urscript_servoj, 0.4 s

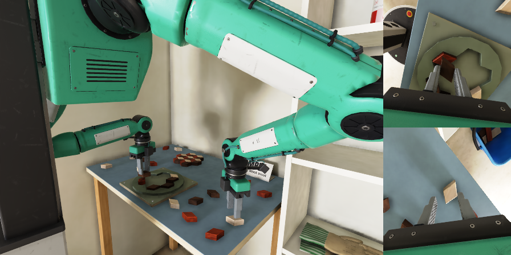R joints 53 46 -103 109 -132 64 -80, 393 -209 47, 0 1 -100, -40 -92 -1, 42. L joints -28 -9 -4 127 -10 -98 107, 272 199 76, 1 0 -100, 95 33 1, 28. Torso joints 898. Camera -94 -607 452, 60 77 -21, 79 -62 0
servoj([0.9243, 0.8053, -1.8053, 1.9108, -2.2962, 1.1145, -1.3928]) # right
rq_move(158) # right
servoj([-0.4933, -0.1523, -0.0667, 2.2083, -0.1708, -1.7100, 1.8641]) # left
rq_move(191) # left
set_torso([0.898])

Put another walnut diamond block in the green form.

servoj([0.9227, 0.8212, -1.8047, 1.9062, -2.2923, 1.1015, -1.3980]) # right
servoj([-0.5083, -0.1519, -0.1292, 2.1824, -0.1939, -1.6810, 2.2415]) # left
rq_move(255) # left
